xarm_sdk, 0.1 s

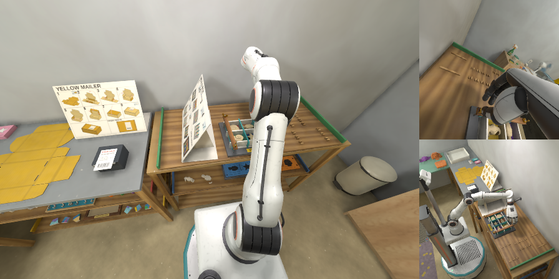R 654 -313 145, -3 -5 -100, -31 -95 6, 13, tips 21 49 177, 34 83 178, 9 83 178, -14 57 94, -30 56 85. Base. Camera 18 143 652, 63 -10 -77, -16 -99 0
arm.set_servo_cartesian([654.0, -312.6, 144.7, 176.7, 0.9, -18.1])
arm.set_gripper_position(80)
arm.move_thumb(21.0, 49.3, 176.6)
arm.move_index(33.9, 83.5, 178.4)
arm.move_middle(8.9, 83.3, 178.0)
arm.move_ring(-14.0, 56.9, 93.7)
arm.move_little(-30.4, 55.7, 84.8)
base.move(0.0, 0.0, 0.0)

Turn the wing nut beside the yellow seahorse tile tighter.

arm.set_servo_cartesian([655.1, -309.8, 144.9, 177.1, 0.4, -2.8])
arm.set_gripper_position(78)
arm.move_thumb(21.3, 49.9, 176.8)
arm.move_index(33.9, 83.3, 178.3)
arm.move_middle(9.0, 83.4, 178.0)
arm.move_ring(-14.1, 56.8, 93.6)
arm.move_little(-30.2, 55.7, 85.0)
base.move(-0.1, 0.1, 0.0)
